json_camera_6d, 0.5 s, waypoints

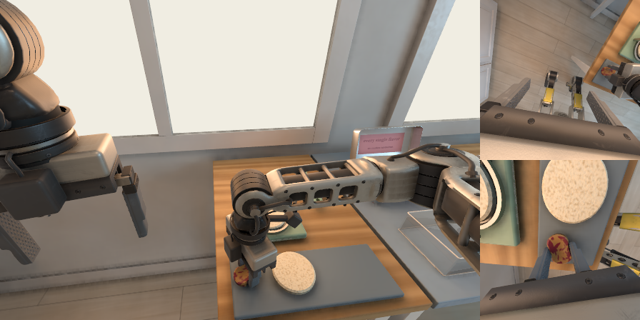R 17 231 438, 0 86 52, 46 46 -76, 37. L -184 93 253, 0 86 52, 95 -16 26, 110. Base. Camera 1232, 0 -86 -52
{"right": {"position": [0.017, 0.231, 0.438], "rotation": [0.890, -0.235, 0.390, 0.456, 0.459, -0.763], "gripper": 0.037}, "left": {"position": [-0.184, 0.093, 0.253], "rotation": [-0.302, -0.491, 0.817, 0.953, -0.157, 0.258], "gripper": 0.110}, "base": [0.000, 0.000, 0.000]}

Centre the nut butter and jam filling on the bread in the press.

{"right": {"position": [0.019, 0.212, 0.430], "rotation": [0.890, -0.234, 0.391, 0.456, 0.459, -0.763], "gripper": 0.036}, "left": {"position": [-0.184, 0.093, 0.253], "rotation": [-0.302, -0.492, 0.817, 0.953, -0.157, 0.258], "gripper": 0.110}, "base": [0.000, 0.000, 0.000]}
